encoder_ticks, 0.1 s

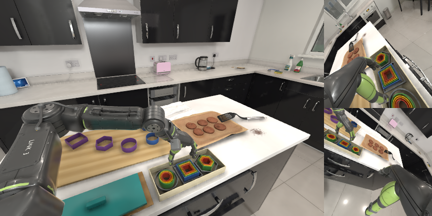R joints 84 55 -42 106 -88 96 -170, 449 -231 1197, 0 0 -100, 76 65 0, 96, tips 15 -12 123, 21 106 124, 4 106 125, -13 107 122, -28 104 102. L joints 102 60 -100 118 79 -54 29, 466 176 1026, 0 0 -100, -83 56 0, 82, tips 15 2 124, 24 -95 125, 7 -95 126, -10 -41 65, -22 -39 59. Torso joints 440. Base. Camera 102 46 1439, 76 46 -46, 52 -86 0
3006,2673,1571,3256,1052,3139,114,96,15,-12,123,21,106,124,4,106,125,-13,107,122,-28,104,102,3213,2734,908,3395,2945,1434,2379,82,15,2,124,24,-95,125,7,-95,126,-10,-41,65,-22,-39,59,440,0,0,2048

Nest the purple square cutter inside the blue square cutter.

3006,2673,1571,3256,1052,3139,114,96,15,-12,123,21,106,124,4,106,125,-13,107,122,-28,104,102,3220,2833,920,3412,2980,1415,2316,85,15,4,124,23,-97,125,7,-97,125,-10,-41,66,-21,-39,59,440,0,0,2048
